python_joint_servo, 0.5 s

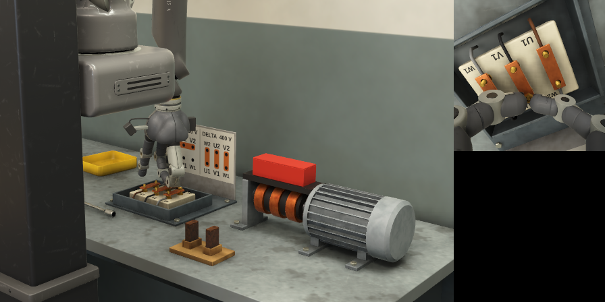R joints -23 58 8 108 -28 17 -16, 483 254 54, 1 3 -100, 47 88 3, 2, tips 0 -15 158, 30 106 172, 0 11 161, -30 105 172. Torso joints 941. Base. Camera -714 -910 573, 74 62 -26, 64 -77 1
arm.servo_j([-0.409, 1.014, 0.140, 1.877, -0.486, 0.291, -0.275])
arm.gripper.move(0.002)
arm.move_thumb(0.000, -0.015, 0.158)
arm.move_index(0.030, 0.106, 0.172)
arm.move_middle(0.000, 0.011, 0.161)
arm.move_ring(-0.030, 0.105, 0.172)
torso.move(0.941)
base.move(0.000, 0.000, 0.000)

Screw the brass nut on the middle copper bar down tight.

arm.servo_j([-0.304, 1.033, 0.257, 1.868, -0.760, 0.361, -0.728])
arm.gripper.move(0.009)
arm.move_thumb(0.000, -0.018, 0.158)
arm.move_index(0.030, 0.116, 0.164)
arm.move_middle(0.000, 0.014, 0.161)
arm.move_ring(-0.030, 0.116, 0.164)
